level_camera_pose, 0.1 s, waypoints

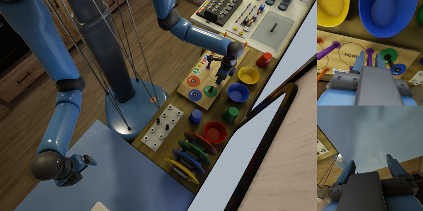R -312 727 52, 0 100 0, -75 0 -66, 94. L 300 852 523, 0 100 0, -57 0 -82, 34. Base. Camera 1671, -3 91 40, 100 3 0
R422682263500600500425500434094 L575713381500600500443500418034 B500500500

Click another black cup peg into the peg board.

L575698381500600500443500418034
